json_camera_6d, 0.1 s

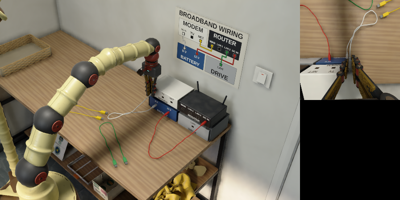R 8 -40 1885, 0 78 63, -74 -42 52, 11. Camera 1277, 0 -78 -62
{"arm": {"position": [0.008, -0.040, 1.885], "rotation": [-0.670, 0.465, -0.578, -0.742, -0.420, 0.522], "gripper": 0.011}}

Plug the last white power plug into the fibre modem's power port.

{"arm": {"position": [0.007, -0.041, 1.884], "rotation": [-0.671, 0.464, -0.579, -0.742, -0.420, 0.523], "gripper": 0.025}}
